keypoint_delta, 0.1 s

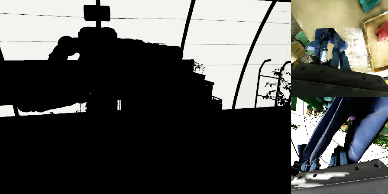R -210 293 1176, 93 0 -36, 28 65 71, 6. L -242 259 1125, 0 100 0, -36 0 -93, 7. Base. Camera 1282, 0 23 97, 100 -1 0

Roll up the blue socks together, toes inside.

R500499500498506492504496507 L501492500497501496501501504 B500500500
